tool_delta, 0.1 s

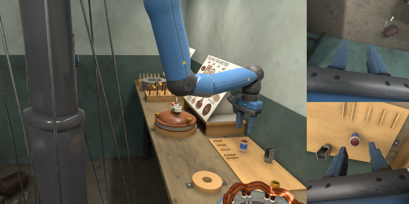R 384 407 903, 0 100 0, -53 0 85, 46. L -442 297 1288, -5 97 25, -98 -1 -19, 40. Base. Camera 515, 1 32 95, 100 -2 0

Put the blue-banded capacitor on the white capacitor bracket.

R498494521500500502501 L500500500500500500500 B500500500
